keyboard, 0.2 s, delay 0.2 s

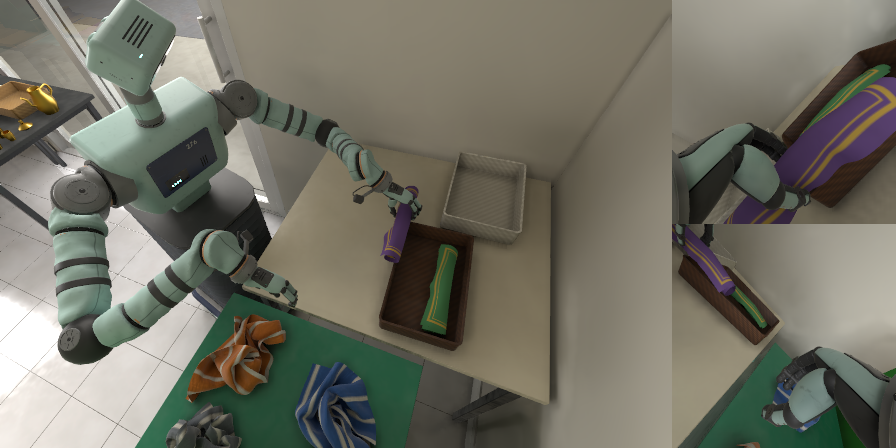R -169 687 316, 13 99 -5, 90 -14 -41, 31, tips 13 17 105, 17 61 105, 3 61 105. L 157 723 578, 23 97 -9, -91 25 34, 39, tips 12 -9 105, 18 -60 105, 4 -61 105. Base. Camera 838, -5 79 61, 100 7 0

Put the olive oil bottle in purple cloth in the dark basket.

L> d4 r1 s36 l1 x14
